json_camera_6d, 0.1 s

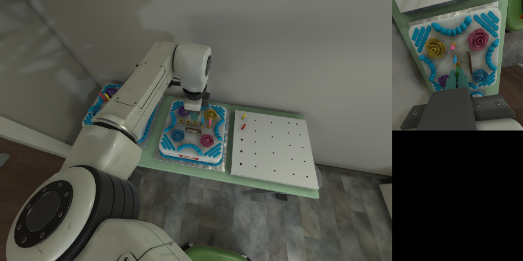R -4 -60 530, 0 44 90, -18 88 -43, 8. Base. Head 10 64. Camera 580, 0 -44 -90
{"arm": {"position": [-0.004, -0.060, 0.530], "rotation": [0.984, 0.158, -0.080, -0.177, 0.883, -0.434], "gripper": 0.008}, "base": [0.000, 0.000, 0.000], "head": [0.173, 1.116]}

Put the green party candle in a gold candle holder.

{"arm": {"position": [-0.005, -0.055, 0.541], "rotation": [0.984, 0.158, -0.080, -0.177, 0.884, -0.433], "gripper": 0.008}, "base": [0.000, 0.000, 0.000], "head": [0.173, 1.116]}
